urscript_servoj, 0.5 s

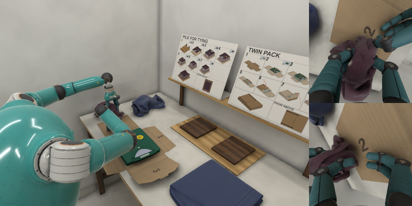R joints 85 2 -65 72 -150 63 46, 519 259 32, 50 44 -75, -55 -51 -67, 24, tips 0 -21 130, 12 20 131, -12 20 130. L joints 70 59 -37 81 -104 98 -143, 566 309 78, 2 -8 -100, -99 -11 -2, 6, tips 0 15 144, 12 -7 145, -12 -9 146. Torso joints 440. Base. Camera -79 -715 757, 63 62 -47, 70 -72 -1
servoj([1.4792, 0.0313, -1.1396, 1.2510, -2.6095, 1.0961, 0.8058]) # right
rq_move(206) # right
set_thumb([0.000, -0.021, 0.130]) # right
set_index([0.012, 0.020, 0.131]) # right
set_middle([-0.012, 0.020, 0.130]) # right
servoj([1.2278, 1.0341, -0.6414, 1.4189, -1.8126, 1.7025, -2.4954]) # left
rq_move(244) # left
set_thumb([0.000, 0.015, 0.144]) # left
set_index([0.012, -0.007, 0.145]) # left
set_middle([-0.012, -0.009, 0.146]) # left
set_torso([0.440])
set_base([0.000, 0.000, 0.0000])

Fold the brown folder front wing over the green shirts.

servoj([1.4673, 0.0280, -1.1465, 1.2403, -2.6243, 1.0748, 0.8103]) # right
rq_move(207) # right
set_thumb([0.000, -0.022, 0.129]) # right
set_middle([-0.012, 0.021, 0.131]) # right
servoj([1.2353, 1.0484, -0.6371, 1.3977, -1.8024, 1.7084, -2.5315]) # left
rq_move(255) # left
set_thumb([0.000, -0.009, 0.131]) # left
set_index([0.012, 0.012, 0.135]) # left
set_middle([-0.012, 0.013, 0.135]) # left
